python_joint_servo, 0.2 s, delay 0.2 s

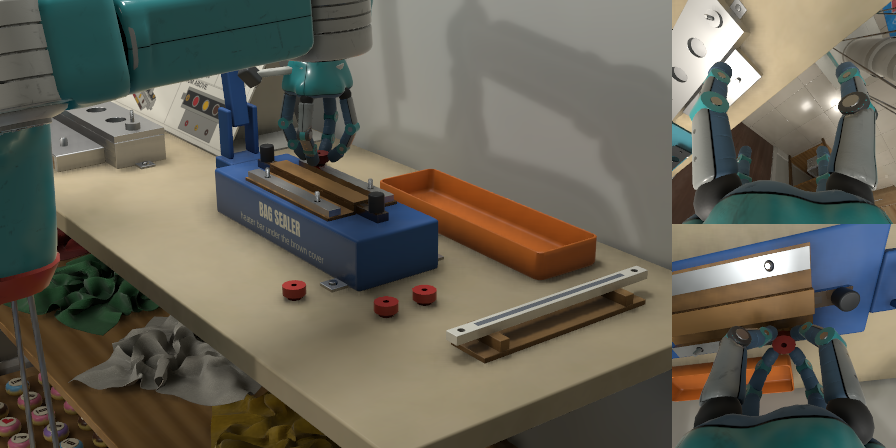R joints 92 23 -76 63 -87 87 -152, 539 -40 90, 0 1 -100, 86 50 0, 24, tips 0 -19 123, 19 0 124, 0 18 123, -18 0 123. L joints 72 91 -51 130 -72 94 -32, 339 336 191, 0 0 -100, 0 -100 0, 126, tips 0 73 123, 73 0 123, 0 -73 123, -73 0 123. Torso joints 381. Camera -275 -1090 495, 58 73 -35, 78 -63 -2
right.servo_j([1.604, 0.395, -1.334, 1.108, -1.526, 1.515, -2.645])
right.gripper.move(0.024)
right.move_thumb(0.000, -0.019, 0.123)
right.move_index(0.019, 0.000, 0.124)
right.move_middle(0.000, 0.018, 0.123)
right.move_ring(-0.018, 0.000, 0.123)
left.servo_j([1.262, 1.593, -0.896, 2.262, -1.263, 1.637, -0.566])
left.gripper.move(0.126)
left.move_thumb(0.000, 0.073, 0.123)
left.move_index(0.073, 0.000, 0.123)
left.move_middle(0.000, -0.073, 0.123)
left.move_ring(-0.073, 0.000, 0.123)
torso.move(0.381)

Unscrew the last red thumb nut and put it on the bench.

right.servo_j([1.609, 0.397, -1.346, 1.107, -1.512, 1.506, -1.676])
right.gripper.move(0.036)
right.move_thumb(0.000, -0.025, 0.122)
right.move_index(0.025, 0.000, 0.123)
right.move_middle(0.000, 0.025, 0.123)
right.move_ring(-0.025, 0.000, 0.122)
